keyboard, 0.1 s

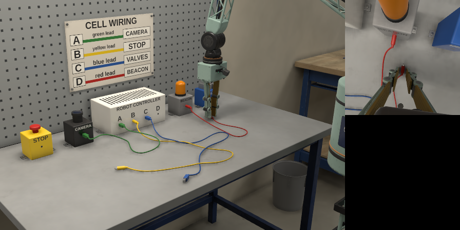R 184 677 1911, 0 100 0, 70 0 72, 28. Base. Camera 711, 0 34 94, 100 0 0

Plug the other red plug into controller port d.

> d1 f2
